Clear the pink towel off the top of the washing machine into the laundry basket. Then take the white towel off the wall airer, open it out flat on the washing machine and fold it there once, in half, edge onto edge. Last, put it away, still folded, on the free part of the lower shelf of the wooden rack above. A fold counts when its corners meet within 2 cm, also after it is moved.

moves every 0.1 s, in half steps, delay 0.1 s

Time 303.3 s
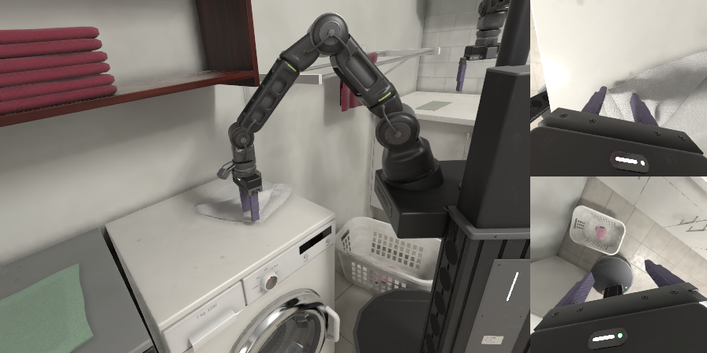C525 R696564520500600500599500489110e677489438 L477628438498600503451496587053e541504445

L508504506498510501500
L505502503500506500500
L503500500500504500500
hold
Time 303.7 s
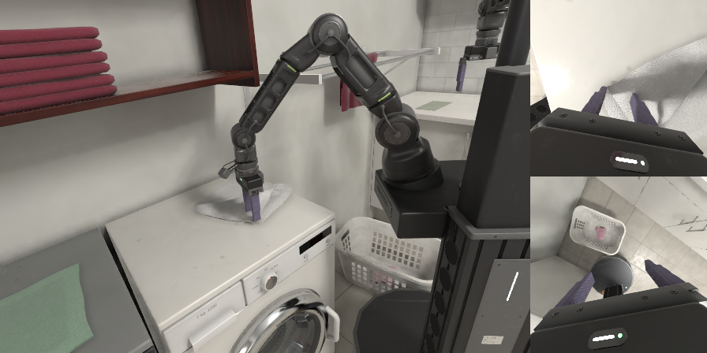C525 R696564520500600500599500489110e677489438 L479630440499600502458497591053e541504446

hold
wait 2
L502502499
L502506499
L503508500
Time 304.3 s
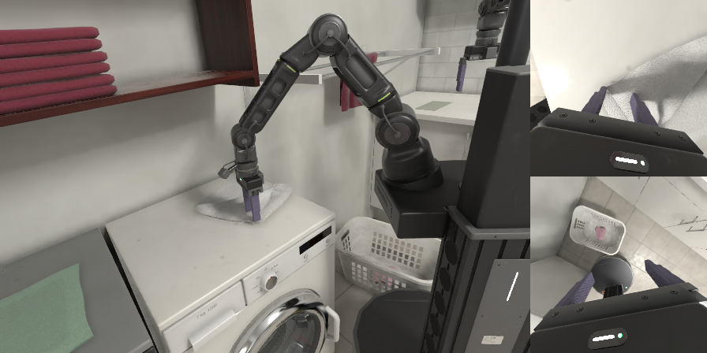C525 R696564520500600500599500489110e677489438 L478630440498600502458497591053e541504446

L503508500
L502508499
L502508499
L503510497
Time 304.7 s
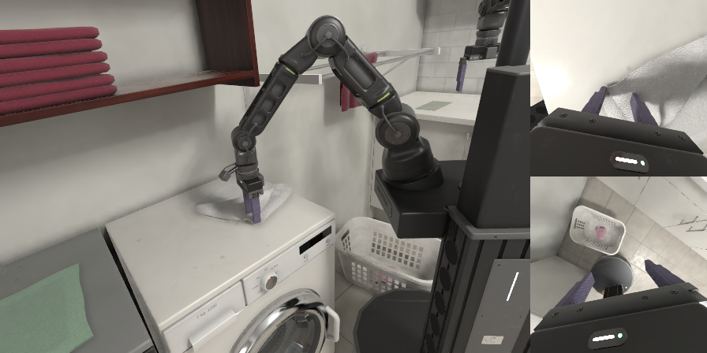C525 R696564520500600500599500489110e677489438 L478632440498600502458497591053e539505446

L502498499
hold
hold
hold
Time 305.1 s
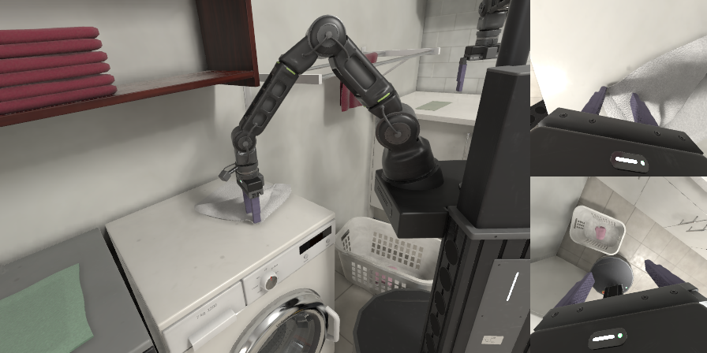C525 R696564520500600500599500489110e677489438 L478632440498600503458497591053e540505446

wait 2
L500500503500500500490
L499500508500500500490
L498500510499500498490
L496500511
